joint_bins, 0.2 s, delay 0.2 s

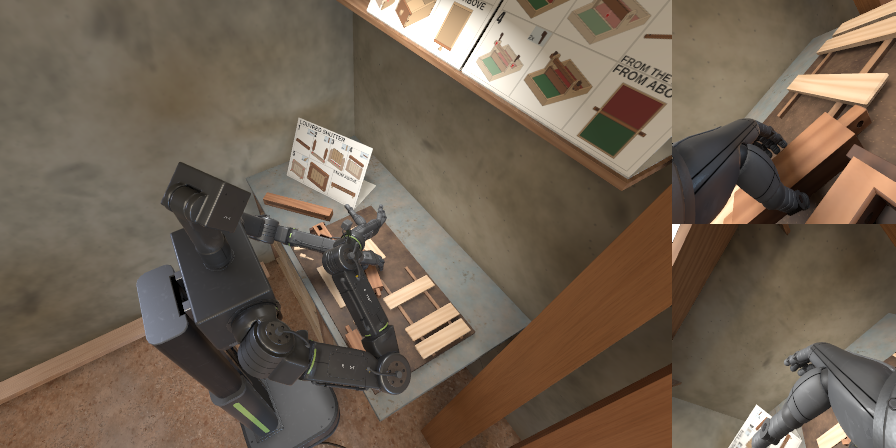R joints 49 28 -51 139 15 -74 146, 458 41 510, 32 94 -7, 91 -33 -26, 81, tips 13 -10 103, 18 89 104, 3 90 105, -11 90 102, -24 88 86. L joints 22 23 -51 86 6 -50 41, 522 88 50, 6 -1 -100, -97 22 -7, 60, tips 13 -3 104, 18 -76 106, 3 -76 105, -10 -77 102, -23 -78 91. Torso joints 878. Base. Camera 114 -533 1278, 25 57 -78, 88 -46 -5

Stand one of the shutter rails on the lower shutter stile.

128 128 128 128 128 128 128 255 128 128 128 128 128 128 128 128 128 128 128 128 128 128 128 128 128 128 128 128 128 128 180 128 125 128 128 129 128 128 131 128 128 130 128 128 130 129 128 128 128 128
